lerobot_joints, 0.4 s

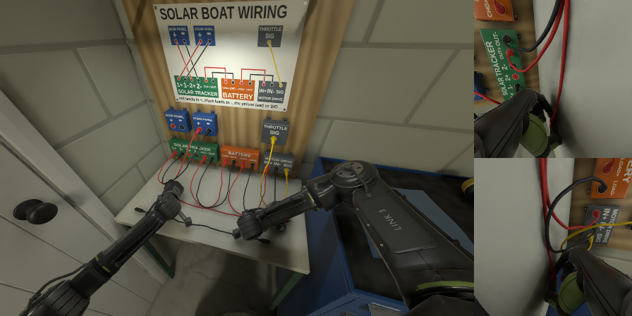R joints 82 16 -125 103 43 -110 89, 426 -203 3, -10 -78 -62, 99 -12 0, 2, tips 17 34 106, 19 59 108, 6 43 66, -9 40 59, -21 40 53. L joints 25 33 -41 97 -13 -66 4, 567 295 3, 34 70 -63, -90 43 -1, 2, tips 18 -33 106, 19 -57 108, 6 -44 71, -10 -40 63, -21 -39 56. Torso joints 405. Base. Head -2 39. Camera 107 -2 585, 78 -3 -63, -3 -100 0
{"right_j1.pos": 81.6, "right_j2.pos": 15.6, "right_j3.pos": -125.5, "right_j4.pos": 102.9, "right_j5.pos": 42.6, "right_j6.pos": -109.8, "right_j7.pos": 88.6, "right_grip.pos": 2, "right_thumb_x.pos": 17.4, "right_thumb_y.pos": 34.4, "right_thumb_z.pos": 105.7, "right_index_x.pos": 18.5, "right_index_y.pos": 59.1, "right_index_z.pos": 107.7, "right_middle_x.pos": 6.3, "right_middle_y.pos": 43.4, "right_middle_z.pos": 66.0, "right_ring_x.pos": -9.4, "right_ring_y.pos": 39.9, "right_ring_z.pos": 58.5, "right_little_x.pos": -21.2, "right_little_y.pos": 40.1, "right_little_z.pos": 53.1, "left_j1.pos": 25.5, "left_j2.pos": 32.8, "left_j3.pos": -40.6, "left_j4.pos": 97.2, "left_j5.pos": -12.9, "left_j6.pos": -66.4, "left_j7.pos": 3.8, "left_grip.pos": 3, "left_thumb_x.pos": 17.8, "left_thumb_y.pos": -33.1, "left_thumb_z.pos": 106.2, "left_index_x.pos": 18.8, "left_index_y.pos": -57.5, "left_index_z.pos": 108.3, "left_middle_x.pos": 6.4, "left_middle_y.pos": -43.6, "left_middle_z.pos": 70.5, "left_ring_x.pos": -9.9, "left_ring_y.pos": -39.9, "left_ring_z.pos": 62.9, "left_little_x.pos": -20.7, "left_little_y.pos": -39.0, "left_little_z.pos": 56.2, "t1.pos": 404.9, "forward.pos": 0.0, "left.pos": 0.0, "turn_left.pos": 0.0, "pan.pos": -1.9, "tilt.pos": 39.1}

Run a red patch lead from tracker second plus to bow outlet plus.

{"right_j1.pos": 81.4, "right_j2.pos": 15.5, "right_j3.pos": -125.6, "right_j4.pos": 102.8, "right_j5.pos": 42.7, "right_j6.pos": -109.6, "right_j7.pos": 88.5, "right_grip.pos": 0, "right_thumb_x.pos": 18.4, "right_thumb_y.pos": 43.4, "right_thumb_z.pos": 101.8, "right_index_x.pos": 20.2, "right_index_y.pos": 49.3, "right_index_z.pos": 103.3, "right_middle_x.pos": 6.3, "right_middle_y.pos": 43.9, "right_middle_z.pos": 63.3, "right_ring_x.pos": -10.4, "right_ring_y.pos": 41.6, "right_ring_z.pos": 56.7, "right_little_x.pos": -21.2, "right_little_y.pos": 41.2, "right_little_z.pos": 51.6, "left_j1.pos": 25.3, "left_j2.pos": 32.8, "left_j3.pos": -40.8, "left_j4.pos": 96.9, "left_j5.pos": -12.7, "left_j6.pos": -66.3, "left_j7.pos": 3.8, "left_grip.pos": 0, "left_thumb_x.pos": 18.8, "left_thumb_y.pos": -42.0, "left_thumb_z.pos": 102.1, "left_index_x.pos": 20.5, "left_index_y.pos": -47.0, "left_index_z.pos": 103.0, "left_middle_x.pos": 6.4, "left_middle_y.pos": -43.6, "left_middle_z.pos": 66.0, "left_ring_x.pos": -9.9, "left_ring_y.pos": -39.9, "left_ring_z.pos": 59.4, "left_little_x.pos": -20.7, "left_little_y.pos": -39.1, "left_little_z.pos": 53.3, "t1.pos": 404.7, "forward.pos": 0.0, "left.pos": 0.0, "turn_left.pos": 0.0, "pan.pos": -1.9, "tilt.pos": 39.0}
